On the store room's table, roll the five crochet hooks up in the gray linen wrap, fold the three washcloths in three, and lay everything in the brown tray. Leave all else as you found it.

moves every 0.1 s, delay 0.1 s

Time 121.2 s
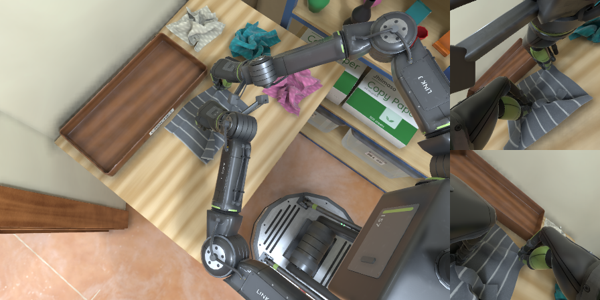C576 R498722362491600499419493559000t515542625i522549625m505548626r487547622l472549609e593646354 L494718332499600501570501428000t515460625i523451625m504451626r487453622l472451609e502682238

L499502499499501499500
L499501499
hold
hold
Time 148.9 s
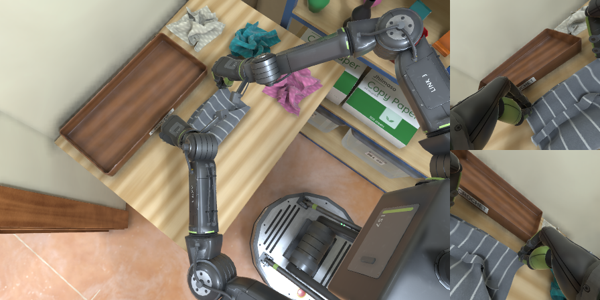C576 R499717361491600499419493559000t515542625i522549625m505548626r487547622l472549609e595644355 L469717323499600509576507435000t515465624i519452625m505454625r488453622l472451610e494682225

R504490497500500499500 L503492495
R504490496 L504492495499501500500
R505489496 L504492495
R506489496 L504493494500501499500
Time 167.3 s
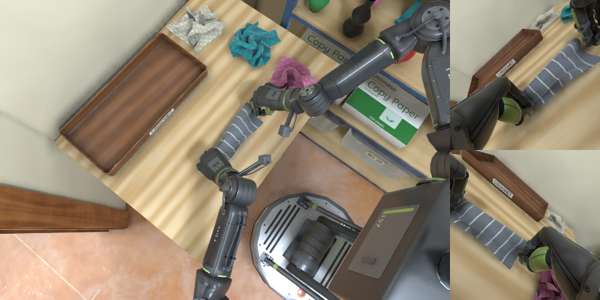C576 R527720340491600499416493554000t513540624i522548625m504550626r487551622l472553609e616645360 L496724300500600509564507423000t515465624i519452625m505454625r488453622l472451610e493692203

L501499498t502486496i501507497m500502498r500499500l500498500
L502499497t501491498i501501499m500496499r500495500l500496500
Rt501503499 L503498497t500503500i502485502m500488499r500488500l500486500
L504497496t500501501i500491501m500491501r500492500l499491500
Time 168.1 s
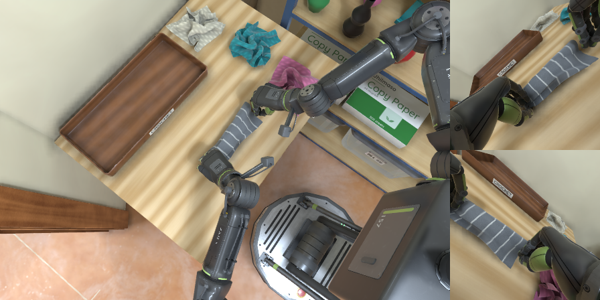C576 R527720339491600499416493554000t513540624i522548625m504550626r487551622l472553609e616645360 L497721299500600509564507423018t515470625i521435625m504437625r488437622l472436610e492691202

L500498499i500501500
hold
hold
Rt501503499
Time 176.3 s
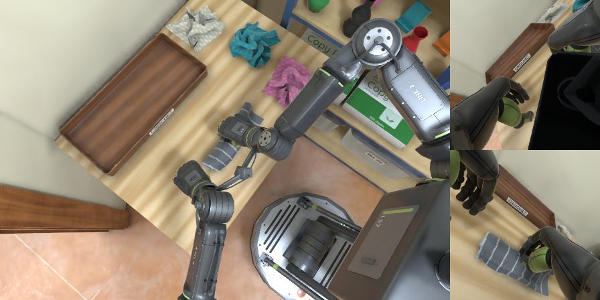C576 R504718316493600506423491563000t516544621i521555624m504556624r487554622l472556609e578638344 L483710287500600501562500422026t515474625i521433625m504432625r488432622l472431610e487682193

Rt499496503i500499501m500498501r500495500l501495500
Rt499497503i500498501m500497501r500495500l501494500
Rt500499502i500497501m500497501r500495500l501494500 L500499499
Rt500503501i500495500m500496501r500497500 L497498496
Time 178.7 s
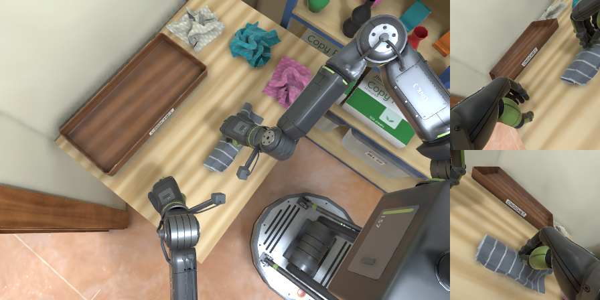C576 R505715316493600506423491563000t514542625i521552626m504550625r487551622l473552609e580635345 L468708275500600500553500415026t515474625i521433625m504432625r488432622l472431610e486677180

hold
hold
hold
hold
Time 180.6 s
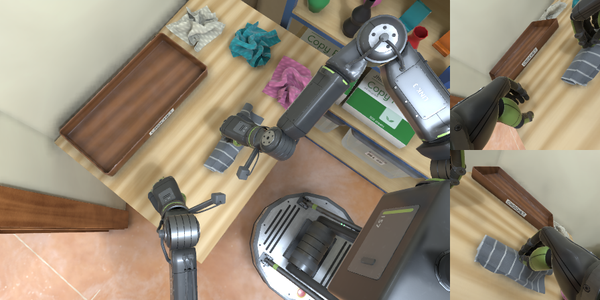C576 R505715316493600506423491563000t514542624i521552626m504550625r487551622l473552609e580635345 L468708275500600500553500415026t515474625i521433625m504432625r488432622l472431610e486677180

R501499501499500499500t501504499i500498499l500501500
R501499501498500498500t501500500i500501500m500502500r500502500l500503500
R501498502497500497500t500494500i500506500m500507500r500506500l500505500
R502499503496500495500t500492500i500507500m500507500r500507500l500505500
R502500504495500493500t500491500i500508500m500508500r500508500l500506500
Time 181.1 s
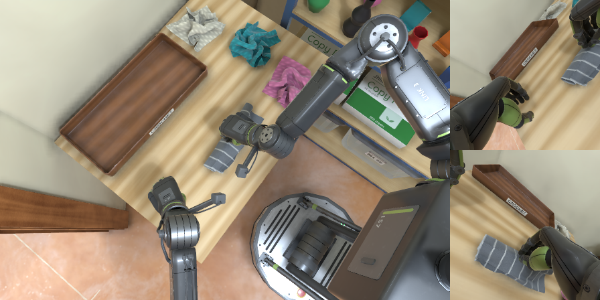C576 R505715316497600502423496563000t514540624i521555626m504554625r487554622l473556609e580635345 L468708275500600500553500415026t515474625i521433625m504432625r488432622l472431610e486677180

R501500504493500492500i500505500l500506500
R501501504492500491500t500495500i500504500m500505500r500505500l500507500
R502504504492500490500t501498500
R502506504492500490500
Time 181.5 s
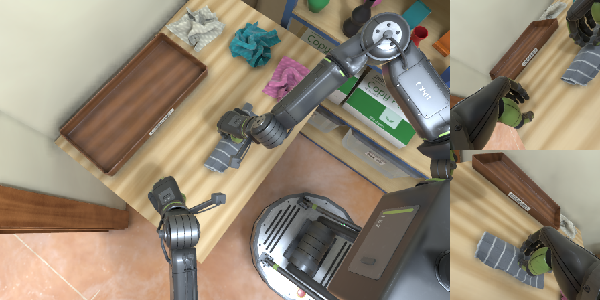C576 R506715317508599493423510563013t514533624i521561626m504560625r487561622l473562609e581635346 L468708275500600500553500415026t515474625i521433625m504432625r488432622l472431610e486677180

R501508502493500491500
R500509500494500493500i500499500l500499500
R501509500496500496500r500499500
R501506500
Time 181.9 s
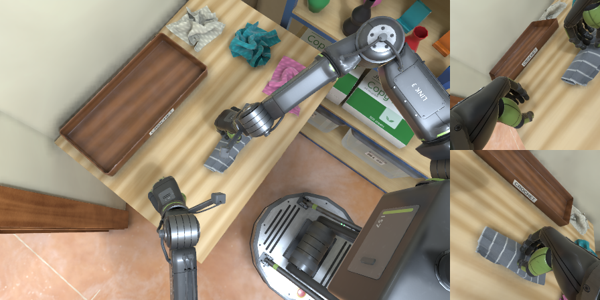C576 R506719318521596483426527561016t515532624i521562626m504562625r487563622l473565609e579638345 L468708275500600500553500415026t515474625i521433625m504432625r488432622l472431610e486677180

hold
R502500500500500500500
hold
hold
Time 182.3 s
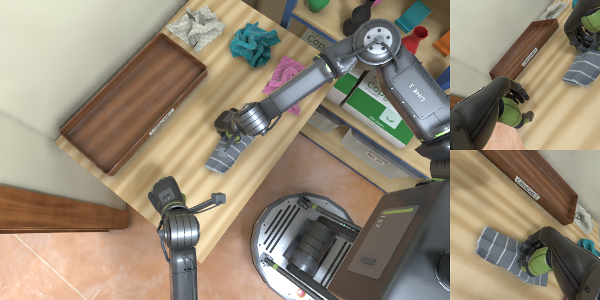C576 R507721318522596481426529561015t515532624i521561626m504562625r487562622l473564609e579640345 L468708275500600500553500415026t515474625i521433625m504432625r488432622l472431610e486677180

hold
hold
hold
hold
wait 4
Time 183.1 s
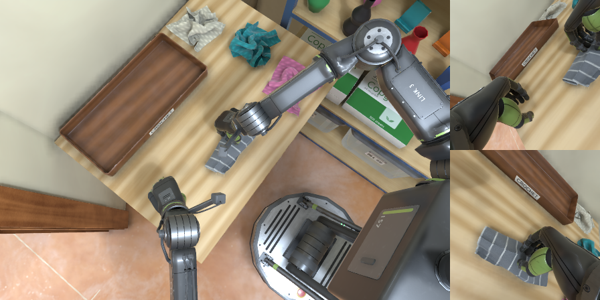C576 R507721318522596481426529561015t515532624i521561626m504562625r487562622l473564609e579640345 L468708275500600500553500415026t515474625i521433625m504432625r488432622l472431610e486677180

R501500500502500502500
R501500500504500504500
R502500499504500505500
R503501499504500506500
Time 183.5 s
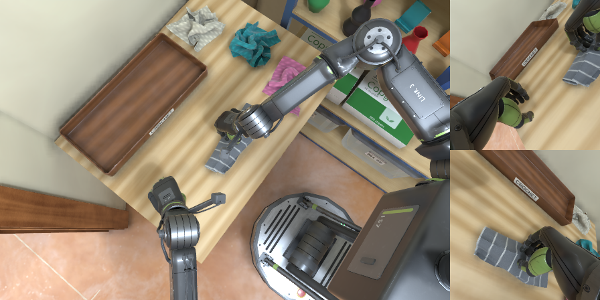C576 R507721318519597485425524562015t515532624i521561626m504562625r487562622l473564609e579639345 L468708275500600500553500415026t515474625i521433625m504432625r488432622l472431610e486677180

R503501499505500506500
R502501499505500506500i500501500r500501500l500501500
R502500498505500506500
R503500498505500506500t500498500i500502500m500502500r500503500l500502500
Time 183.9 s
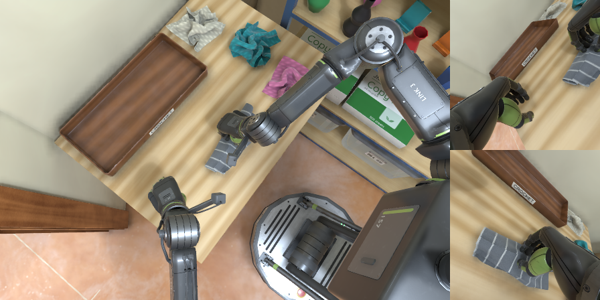C576 R507722318509599493423512563015t515532624i521562626m504562625r487563622l473565609e580639346 L468708275500600500553500415026t515474625i521433625m504432625r488432622l472431610e486677180

R504501498505500506500t500497500r500502500l500502500
R504501498505500506500t500495500i500503500m500503500r500503500l500503500e499499499
R504501498505500506500
R504501498505500506500t500495500i500503500m500503500r500503500l500503500
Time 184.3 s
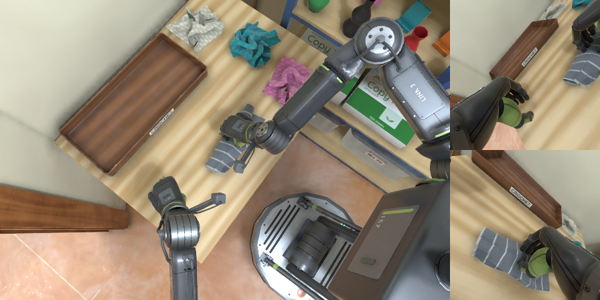C576 R508722317501600499423501563021t515528624i521564626m504565625r487565622l473567609e580639346 L468708275500600500553500415026t515474625i521433625m504432625r488432622l472431610e486678180

R504502498505500506500
R504502498505500506500t500497501i500503500m500503500r500503500l500503500
R503502499505500507500
R503502499505500507500t500498500i499504500m500502500r500502500l500502500
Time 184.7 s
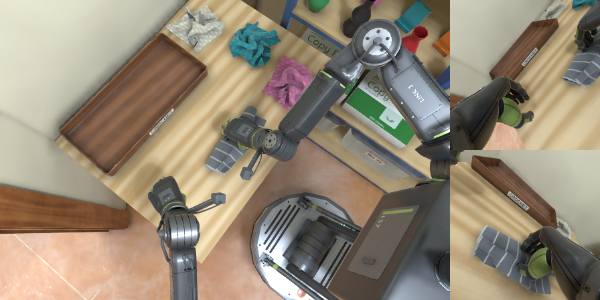C576 R508722317492599507423490563029t515524625i521567625m504568625r487568622l473570609e580639346 L468708275500600500553500415026t515474625i521433625m504432625r488432622l472431610e486678180

R503502499505500506500
R503501498505500506500t501498500m500502500r500502500l500502500
R503502498505500506500i500501500
R503502498505500505500t501498500i500502500m500503500r500502500l500503500
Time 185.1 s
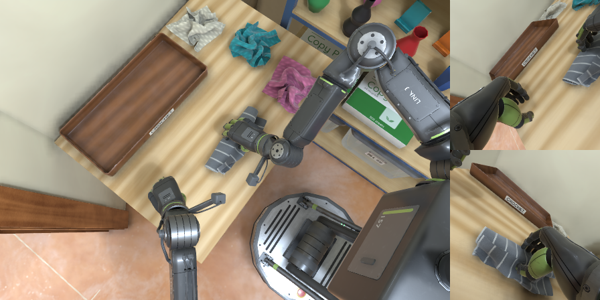C576 R509723316483598514425478562033t515522624i520570626m504570625r487570622l472572609e579642345 L468708275500600500553500415026t515474625i521433625m504432625r488432622l472431610e486678180

R503502499505500505500m500502500l500502500
R503502499504500505500
hold
hold
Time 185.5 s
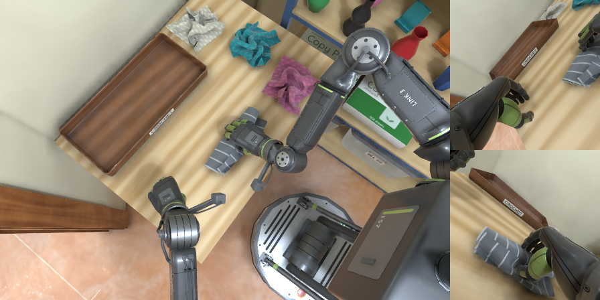C576 R509724316476595520426469560037t515520624i521572626m504572625r487572622l472574609e577645344 L468708275500600500553500415026t515474625i521433625m504432625r488432622l472431610e486678180

Rt500501500
hold
hold
hold
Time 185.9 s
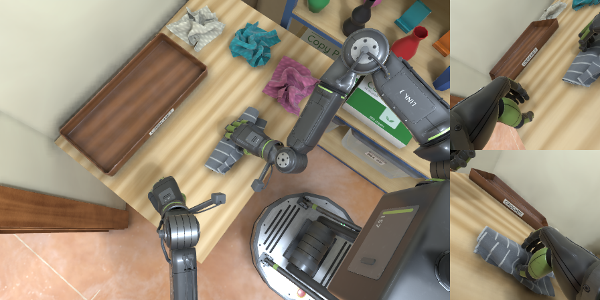C576 R509724316476595520426469560036t515521624i521572626m504572625r487572622l472574609e577645344 L468708275500600500553500415026t515474625i521433625m504432625r488432622l472431610e486678180

hold
Rt499501500
hold
hold
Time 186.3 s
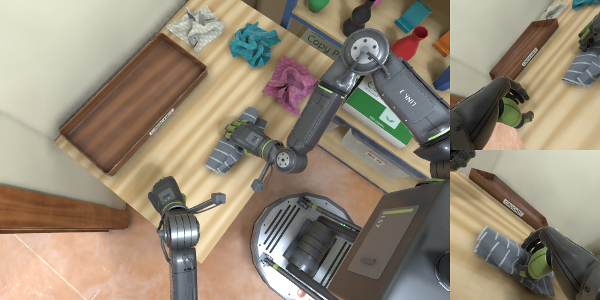C576 R509724316476595520426469560035t515521624i521572626m504572625r487572622l472574609e577645344 L468708275500600500553500415026t515474625i521433625m504432625r488432622l472431610e486678180

hold
hold
hold
hold
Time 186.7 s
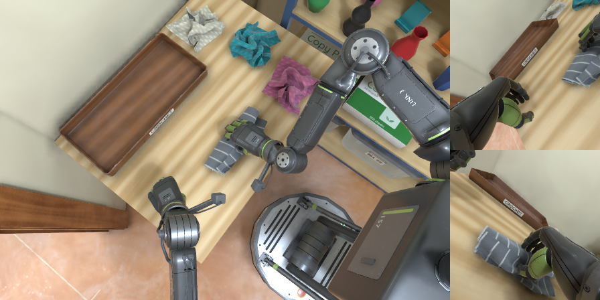C576 R509724316476595520426469560035t515522624i521572626m504572625r487572622l472574609e577645344 L468708275500600500553500415026t515474625i521433625m504432625r488432622l472431610e486678180

hold
hold
Rt500500501
hold
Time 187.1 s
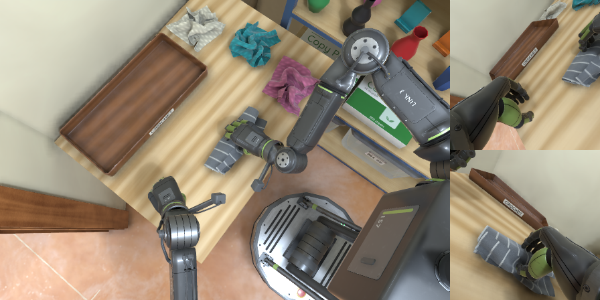C576 R509724316476595520426469560035t515522624i521572626m504572625r487572622l472574609e577645344 L468708275500600500553500415026t515474625i521433625m504432625r488432622l472431610e486678180

Rt501500500
hold
hold
hold
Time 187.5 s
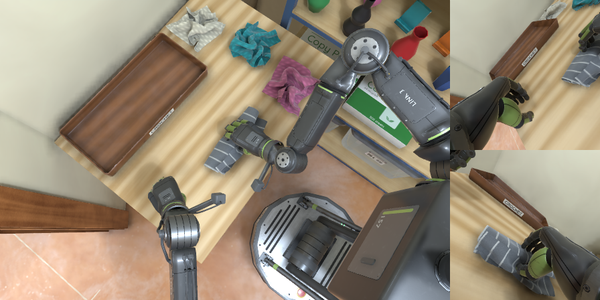C576 R509724316476595520426469560035t515522624i521572626m504572625r487572622l472574609e577645344 L468708275500600500553500415026t515474625i521433625m504432625r488432622l472431610e486678180

hold
hold
hold
hold
hold
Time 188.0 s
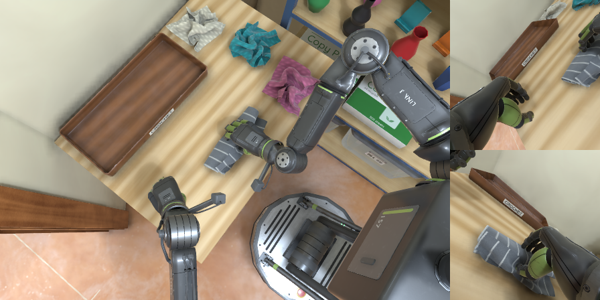C576 R509724316476595520426469560035t515522624i521572626m504572625r487572622l472574609e577645344 L468708275500600500553500415026t515474625i521433625m504432625r488432622l472431610e486678180

hold
hold
hold
hold
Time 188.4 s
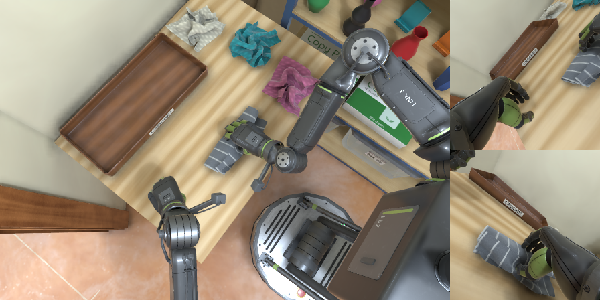C576 R509724316476595520426469560035t515522624i521572626m504572625r487572622l472574609e577645344 L468708275500600500553500415026t515474625i521433625m504432625r488432622l472431610e486678180

hold
hold
hold
hold
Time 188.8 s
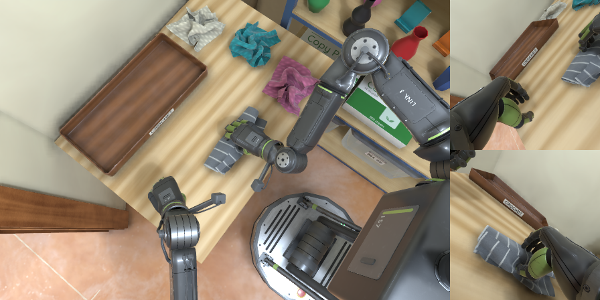C576 R509724316476595520426469560035t515522624i521572626m504572625r487572622l472574609e577645344 L468708275500600500553500415026t515474625i521433625m504432625r488432622l472431610e486678180

hold
R502501500t500499500m500501500r500501500l500501500
R502502499t500497500i500502500m500502500r500503500l500503500
R503502499m500502500
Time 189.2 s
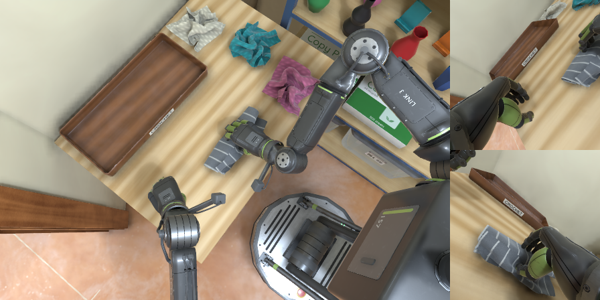C576 R509725316476595520426469560036t515522624i521572626m504572625r487572622l472575609e577645344 L468708275500600500553500415026t515474625i521433625m504432625r488432622l472431610e486678180

R503501499499500499500t500496500i500504500m500503500r500504500l500503500
R503501499t500496500l500502500
R503500499499500499500t500494500i500504500m500504500r500503500l500503500
R503500499499500499500t500494500
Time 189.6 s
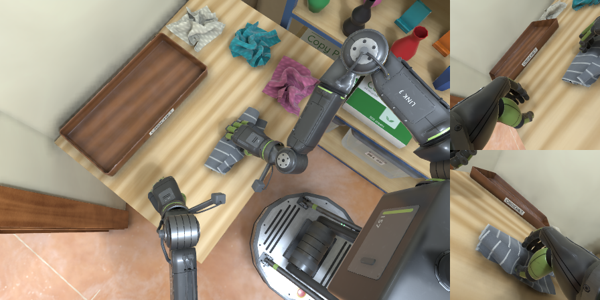C576 R510725315477595519426470560042t515519624i521576626m504576625r487577622l472578609e577646344 L468708275500600500553500415026t515474625i521433625m504432625r488432622l472431610e486678180

R502499499499500499500t500492500i500503500m500504500r500503500l500504500
R502499499499500499500
R502499499499500499500t500493500i500503500m500503500r500504500l500504500
R503500499499500499500t500494500
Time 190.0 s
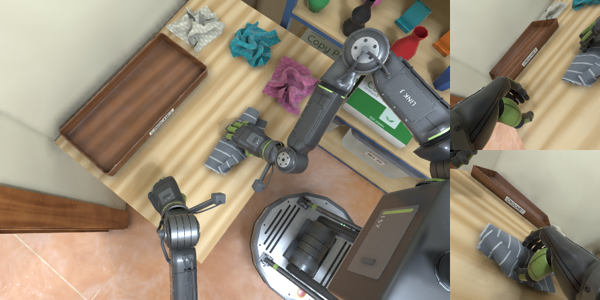C576 R511725315479596517425473561053t515512624i521580626m504580625r487580622l472583609e577645345 L468708275500600500553500415026t515474625i521433625m504432625r488432622l472431610e486678180

R503500499499500499500t500493500i500503500m500503500r500504500l500503500
R503500499499500499500
R503500498499500499500t500493500i500503500m500503500r500503500l500503500
R503500498499500499500i500503500
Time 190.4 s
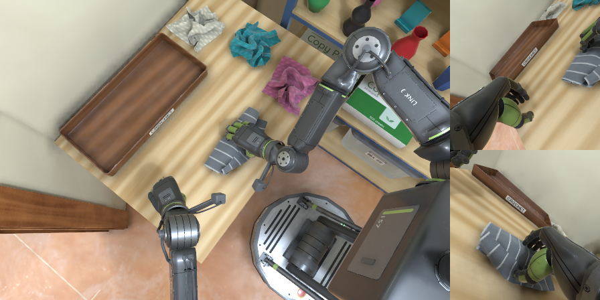C576 R512725314481597516425475561060t515508624i521583626m504583625r487584622l472586609e578645345 L468708275500600500553500415026t515474625i521433625m504432625r488432622l472431610e486678180

R502500499499500499500t500494500i500504500m500503500r500503500l501502500
R502500499499500499500l501501500
R503500499499500499500m500502500
Rt500498500
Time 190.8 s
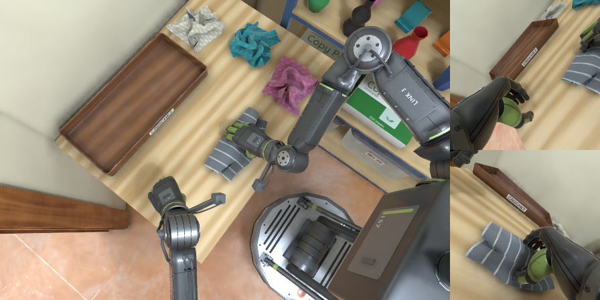C576 R512725314482597514425477562067t515504624i521586626m504586625r487586622l473589609e578644345 L468708275500600500553500415026t515474625i521433625m504432625r488432622l472431610e486678180

Rt500499500m500499500r500497500l500498500
Rt500507500i500497500m500498500r501495500l500495500
Rt501514500i500494500m500496500
Rt501517500i500493500m500496500r500497500l500497499
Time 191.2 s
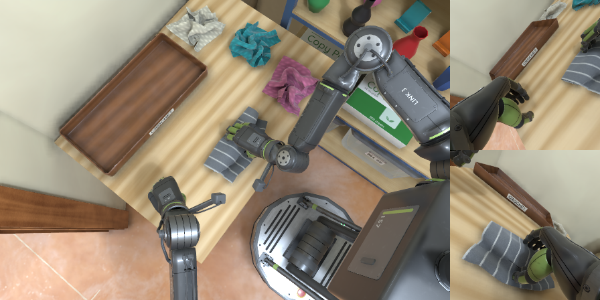C576 R512725314483598514425478562060t515509624i521584626m504584625r488583622l473584610e578644345 L468708275500600500553500415026t515474625i521433625m504432625r488432622l472431610e486678180

Rt501511499i500494499m500495499r500496500l500496500
Ri500495499m500494499r500493500l500493500
Ri500495500m500494500r500491500l500492500
Rt499499500i500497500l500494500
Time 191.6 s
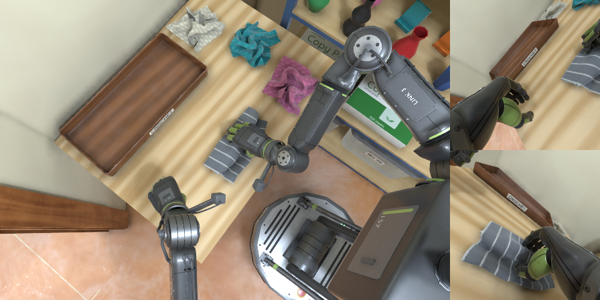C576 R512726314483598514425478562043t516520624i521577625m504579624r488577622l473578609e578644345 L468708275500600500553500415026t515474625i521433625m504432625r488432622l472431610e486678180

Rm500497500r500495500l500496500
Ri500499500m500497500r500497500l500497500
Rr500497500
Rl500498500
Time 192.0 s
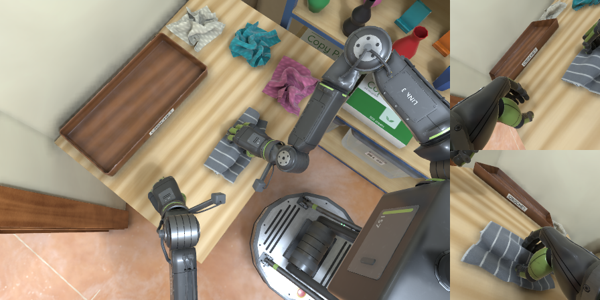C576 R512726314483598514425478562040t515519624i521575625m504574625r488571622l473573609e578644345 L468708275500600500553500415026t515474625i521433625m504432625r488432622l472431610e486678180

hold
Ri500499500
Rr500499500l500499500
hold
Rm500499500r500498500
hold
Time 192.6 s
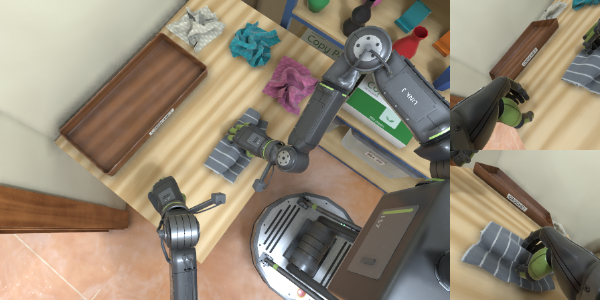C576 R512726314483597514425478562039t515519624i521574625m504573625r488570622l473571609e578644345 L468708275500600500553500415026t515474625i521433625m504432625r488432622l472431610e486678180

hold
Rl500499500
hold
hold
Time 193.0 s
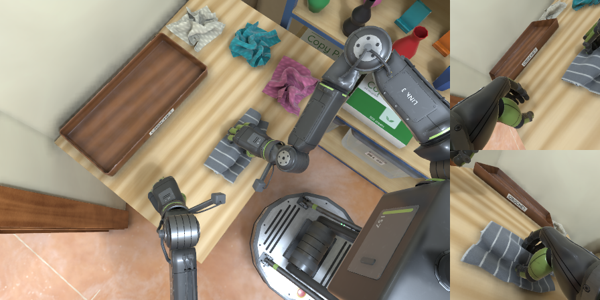C576 R512726314483597514425478562039t515519624i521574625m504572625r488569622l473570609e578644345 L468708275500600500553500415026t515474625i521433625m504432625r488432622l472431610e486678180

hold
hold
hold
hold
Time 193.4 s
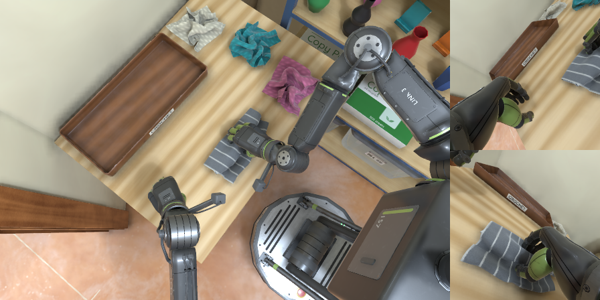C576 R512726314483598514425478562039t515519624i521574625m504572625r488568622l473570609e578644345 L468708275500600500553500415026t515474625i521433625m504432625r488432622l472431610e486678180

hold
hold
hold
hold
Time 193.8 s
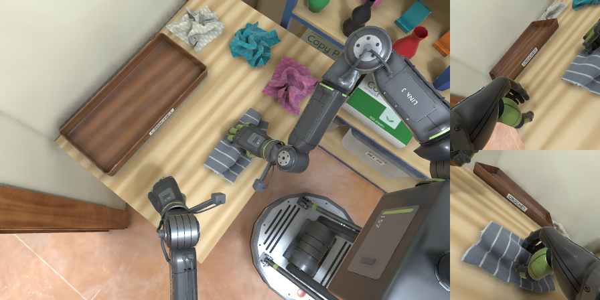C576 R512726314483598514425478562039t515519624i521574625m504572625r488568622l473570609e578644345 L468708275500600500553500415026t515474625i521433625m504432625r488432622l472431610e486678180

hold
hold
hold
hold
hold
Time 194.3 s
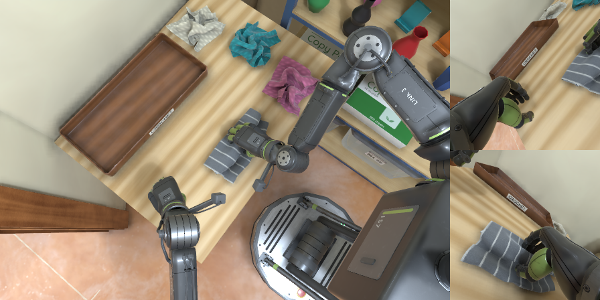C576 R512726314483598514425478562039t515519624i521574625m504572625r488568622l473570609e578644345 L468708275500600500553500415026t515474625i521433625m504432625r488432622l472431610e486678180

hold
hold
hold
hold
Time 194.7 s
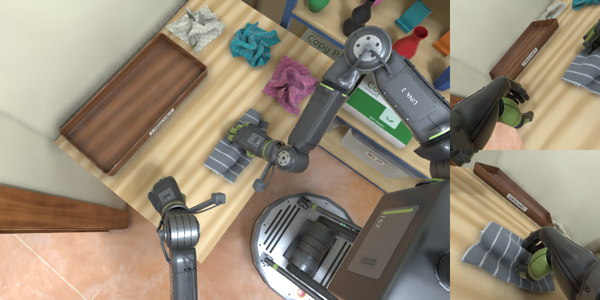C576 R512726314483598514425478562039t515519624i521574625m504572625r488568622l473570609e578644345 L468708275500600500553500415026t515474625i521433625m504432625r488432622l472431610e486678180

R502499499500500499500l500501500
R503499499t500498500i500502500m500502500r500504500l500504500
R503498499499500499500t500488501i500513501m500514501r500514501l500517500
R504498498t500494500i500506500m500508500r500512500l500510500
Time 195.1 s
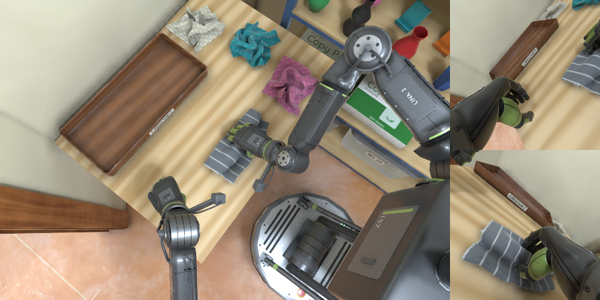C576 R513726313484598514424479562041t515518624i521575625m504574625r488570622l472572609e578644345 L468708275500600500553500415026t515474625i521433625m504432625r488432622l472431610e486678180

R504498498499500499500t500485500i500515500m500516500r500515500l500518498
R503499498499500499500t500497500i500503500m500503500r500507499l500505499
R503499499499500499500t500488500i500512500m500512500r500514499l501509498
R503499498499500499500t500496500i500503500m500504500r500506499l500503499
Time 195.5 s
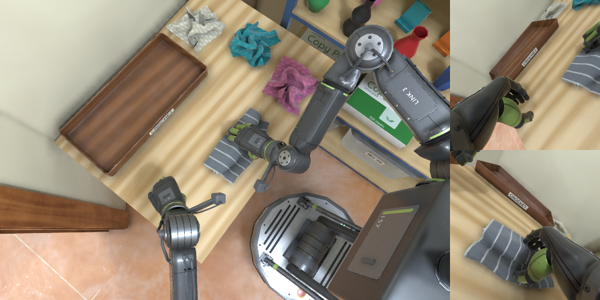C576 R514725312486598512424481562068t515505624i521589626m504588626r487588622l472590609e578644345 L468708275500600500553500415026t515474625i521433625m504432625r488432622l472431610e486678180

R503499498499500499500t500491500i500509500m500510500r500510500l500509497
R503499498t500494500r500506500
R503498499499500499500t500493500i500507500m500507500r500507500l500506497
R503498499t500494500i500505500m500506500r500506500l500505498
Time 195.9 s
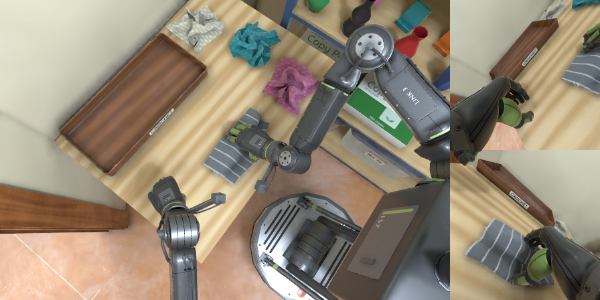C576 R515725312487599511424483562087t515496624i521598626m504598626r487598622l472598606e579643345 L468708275500600500553500415026t515474625i521433625m504432625r488432622l472431610e486678180

R504499499
R504500499499500500500t500496499i500503499m500504500r500505500l500503498
R503499499499500499500
R503499498t500496499i500505499m500504500r500504500l499504498
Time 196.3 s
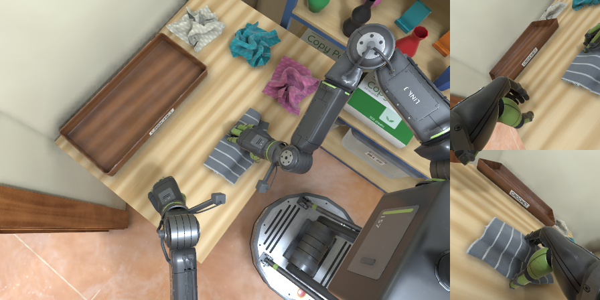C576 R516725311488599510424485563096t515491624i521601626m504603626r487604622l473600605e579643346 L468708275500600500553500415026t515474625i521433625m504432625r488432622l472431610e486678180

hold
R503499499
R502499499l500502499
Ri500501500
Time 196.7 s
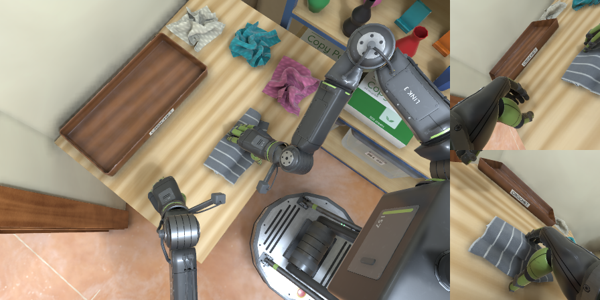C576 R517725311488599509423485563096t515488623i521605624m504606626r487607622l472604602e579643346 L468708275500600500553500415026t515474625i521433625m504432625r488432622l472431610e486678180

hold
hold
hold
R501496501499500499500
R501493502t500501500i500499500r500499500
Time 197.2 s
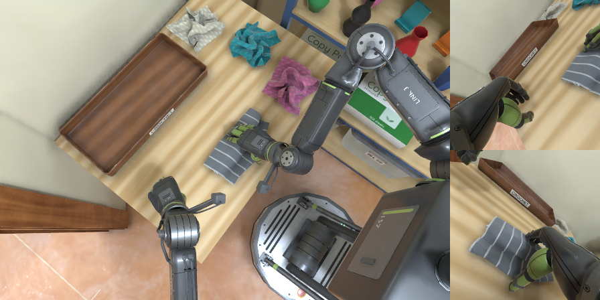C576 R517725310488599510423485563096t515488623i521606624m504606626r487607622l472604602e579643346 L468708275500600500553500415026t515474625i521433625m504432625r488432622l472431610e486678180

R501490504499500499500
R500489504499500499500t500502501i500498501m500498500r500497500l500498501
R496490506498500498500m500497500
R493493507498500498500t500504501i500496501m500495499r500496500l500497502e502491500
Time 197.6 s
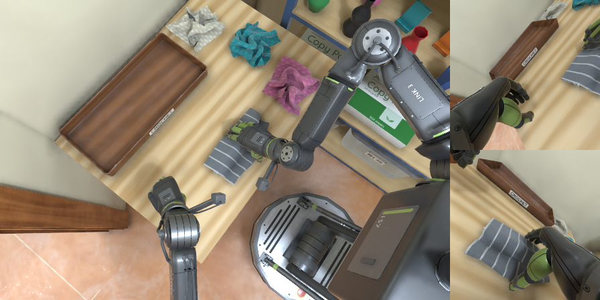C576 R516722312490599508423487563096t515489623i521605624m504606626r487605622l472604602e581640347 L468708275500600500553500415026t515474625i521433625m504432625r488432622l472431610e486678180

R492496507498500498500i500497501m500501500
R492497506498500498500t500508502i500496501m500501500r500495500l500496502
R492497506498500498500t500504500i500497500m500496500l500498501
R492497507498500498500t500504501i500498500m500497500r500496500l500497502
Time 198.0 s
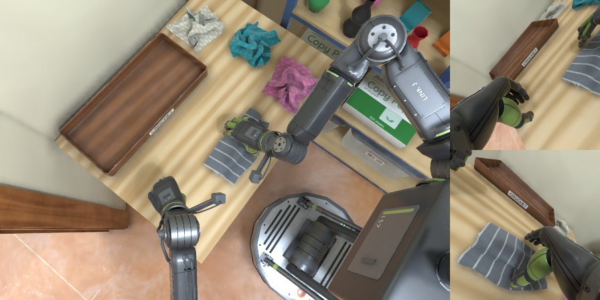C576 R513720314494600505423492563094t515494624i521601626m504604626r487601622l472600604e581638346 L468708275500600500553500415026t515474625i521433625m504432625r488432622l472431610e486677180

R492499507498500497500t500502499i500498499m500497499r500497500l500499500
R492502508498500497500t500503500i500497500m500495500r500496500l500498501
R492505506497500497500i500496500r500496500l500497501
R494509506497500497500t500503500i500496500m500494501l500498501
